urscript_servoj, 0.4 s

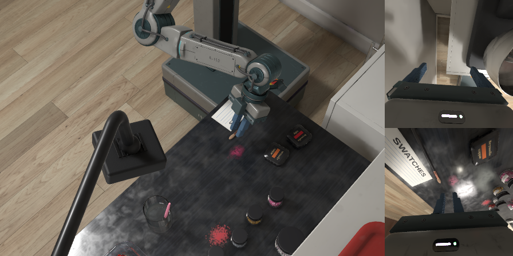R joints -2 35 108 12 -107 -71, 429 -510 80, -2 -41 -91, 97 -24 8, 18. L joints 46 24 68 18 -115 -9, 685 464 228, 0 0 -100, 0 -100 0, 110. Torso joints 805. Camera 859 -1071 1280, -38 34 -86, 72 69 -4
servoj([-0.0326, 0.6162, 1.8784, 0.2068, -1.8592, -1.2415]) # right
rq_move(214) # right
servoj([0.8045, 0.4108, 1.1905, 0.3118, -2.0152, -0.1646]) # left
rq_move(0) # left
set_torso([0.805])

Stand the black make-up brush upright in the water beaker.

servoj([-0.0534, 0.1887, 1.9024, -0.4962, -1.8539, -1.6140]) # right
